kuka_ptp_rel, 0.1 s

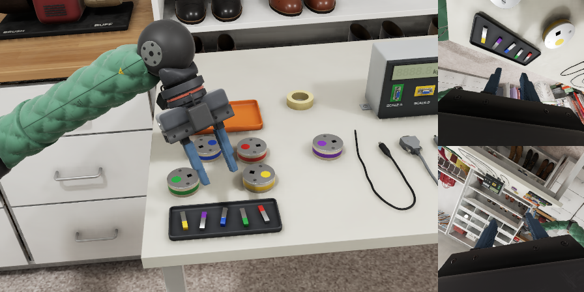R joints 47 17 -40 118 -104 57 -56, 658 169 162, 10 97 -21, -73 -7 -68, 61. L joints -30 65 57 124 -80 95 -44, 489 600 105, 35 -37 -86, 87 48 15, 40. Torso joints 443. Camera 552 13 585, -8 80 -59, 100 6 -5

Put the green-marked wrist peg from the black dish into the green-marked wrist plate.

R: PTP_REL {A1 0.75, A2 -0.93, A3 -1.82, A4 0.20, A5 -2.43, A6 -0.37, A7 -1.92}
R: GRIP(55.1)
L: PTP_REL {A1 -0.69, A2 2.06, A3 -1.13, A4 -0.42, A5 -1.29, A6 1.02, A7 -0.95}
L: GRIP(32.0)
